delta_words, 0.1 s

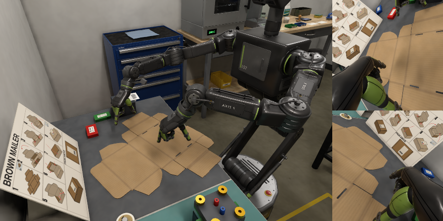R -219 621 866, 10 99 -12, -64 -3 -77, 72, tips 15 -12 123, 15 105 124, 6 43 74, -10 40 66, -21 39 60. L 12 570 643, 13 99 -2, 99 -13 -7, 72, tips 15 12 123, 16 -105 124, 6 -43 74, -10 -40 66, -21 -39 60. Base. Camera 687, -2 56 83, 100 3 0

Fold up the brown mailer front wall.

R left 1 up 7 away 10 tipaway 7 ccw 2 open 1t500500500i500500501m500500500r500500500l500500500 L right 0 close 1t500500500i500500500m500500500r500500500l500500500 B500500500
